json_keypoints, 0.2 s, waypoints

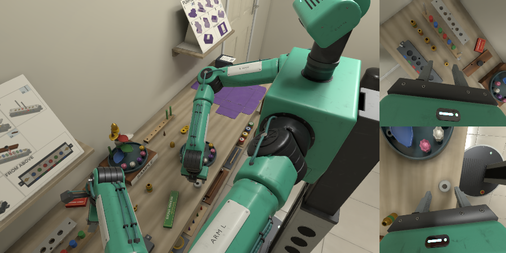R 365 102 62, 6 -25 -97, -97 -25 1, 60. L 513 515 254, 33 27 -90, 65 -76 1, 51. Base. Camera 72 670 975, 37 -64 -67, -87 -49 0
{"right": {"points": [357.6, 132.5, 177.9, 403.5, 112.2, 61.8, 326.1, 92.2, 62.3]}, "left": {"points": [474.2, 482.2, 362.7, 536.5, 488.3, 254.4, 490.4, 541.9, 254.0]}, "base": [0.0, 0.0, 0.000]}

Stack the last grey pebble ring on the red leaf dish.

{"right": {"points": [350.5, 137.5, 172.1, 397.4, 119.5, 56.0, 320.8, 96.8, 56.1]}, "left": {"points": [474.3, 481.3, 363.0, 536.7, 487.5, 254.8, 490.7, 541.2, 254.5]}, "base": [0.0, -0.5, 0.000]}
